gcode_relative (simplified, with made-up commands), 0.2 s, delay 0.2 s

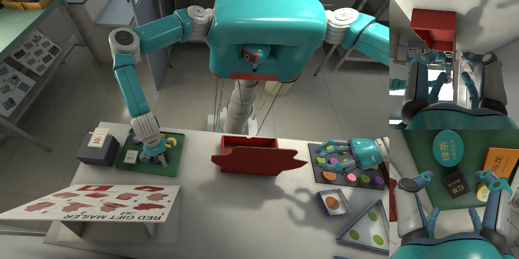R 531 -378 56, -1 -1 -100, -59 81 0, 92, tips 0 -52 123, 52 0 123, 0 53 123, -53 0 123. L 558 164 187, 1 -75 -67, 65 51 -56, 46, tips 0 29 123, 29 0 123, 0 -30 123, -29 0 123. Base. Camera 815 -180 732, -52 -9 -85, -11 99 -4

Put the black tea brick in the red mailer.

T1 G91 G1 X-0.9 Y-0.1 Z-15.4 A0.0 B0.0 C0.8 S69.5
T1 M100 (thumb) 0.0 2.6 0.0
T1 M100 (index) -5.0 0.0 0.0
T1 M100 (middle) 0.0 -5.1 0.0
T1 M100 (ring) 5.2 0.0 0.0
T2 G91 G1 X0.0 Y0.0 Z0.0 A0.0 B0.0 C0.0 S45.7
